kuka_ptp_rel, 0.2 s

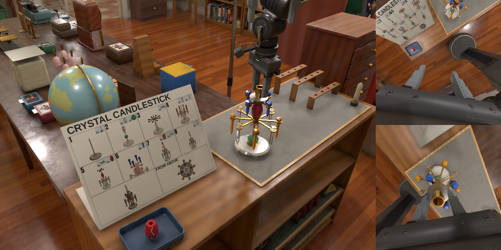R joints 102 -5 -111 76 -72 17 110, 545 12 248, 0 0 -100, 88 -48 0, 46. L joints 161 35 -129 113 -80 53 98, 400 303 569, 0 0 -100, -82 -58 0, 62. Torso joints 838. Camera 132 850 728, 54 -63 -56, -76 -65 -1

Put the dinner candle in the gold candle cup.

R: PTP_REL {A1 4.05, A2 -0.23, A3 -1.92, A4 1.28, A5 1.83, A6 4.03, A7 1.51}
